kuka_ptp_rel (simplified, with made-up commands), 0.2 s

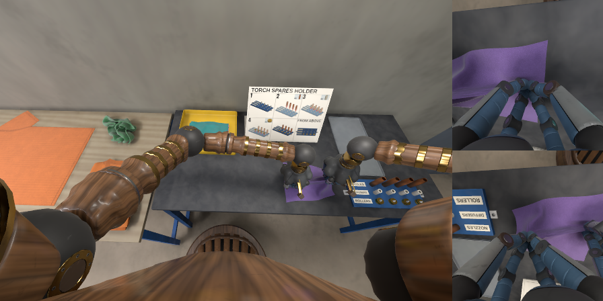R joints 82 94 -129 129 61 -64 12, 417 -474 83, 0 -13 -99, 72 68 -9, 2, tips 0 -9 181, 8 0 183, -5 13 184, -12 2 180. L joints -9 55 -91 88 54 -78 51, 421 -318 21, 0 -17 -99, -69 72 -12, 0, tips 0 11 180, 11 3 181, -1 -8 183, -13 -1 180. Torso joints 470. Base. Camera 104 -3 849, 51 2 -86, 3 -100 0

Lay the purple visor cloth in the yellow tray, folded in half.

R: GRIP(0.0)
L: PTP_REL {A1 -0.11, A2 0.06, A3 0.10, A4 0.05, A5 0.00, A6 -0.26, A7 0.37}
